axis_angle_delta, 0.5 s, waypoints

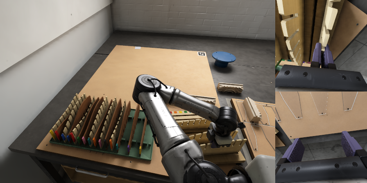R 379 -359 220, 0 0 -100, 0 -100 0, 94. L 328 96 112, 1 -6 -100, -97 -26 0, 6. Camera -130 357 756, 75 16 -64, 20 -98 -1

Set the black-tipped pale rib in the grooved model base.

right position: 0.0 0.0 0.0
left position: 0.1 -0.4 -1.6; rotation: 0.97 0.22 -0.05 3.2; gripper: 0.0
